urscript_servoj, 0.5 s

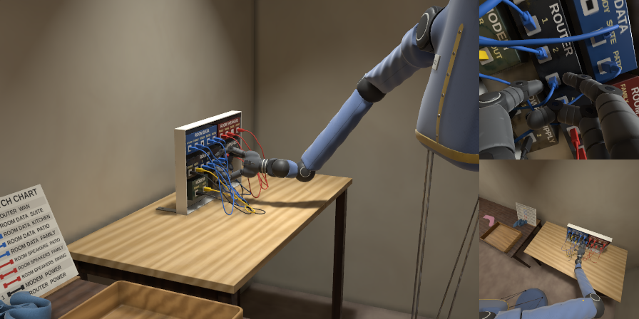R joints 13 69 -64 77 59 -16 101, 746 -841 992, 94 -35 6, -19 -36 91, 10, tips 0 -38 171, 15 15 178, -15 -25 119. Torso joints 922. Base. Camera 765 1569 1573, -4 -97 -23, -100 4 0
servoj([0.2333, 1.2013, -1.1132, 1.3465, 1.0222, -0.2793, 1.7684])
rq_move(238)
set_thumb([0.000, -0.038, 0.171])
set_index([0.015, 0.015, 0.178])
set_middle([-0.015, -0.025, 0.119])
set_torso([0.922])
set_base([0.000, 0.000, 0.0000])

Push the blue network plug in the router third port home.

servoj([0.2372, 1.1995, -1.1110, 1.3384, 1.0127, -0.2760, 1.7737])
rq_move(240)
set_thumb([0.000, -0.042, 0.172])
set_index([0.015, 0.004, 0.174])
set_middle([-0.015, -0.025, 0.118])
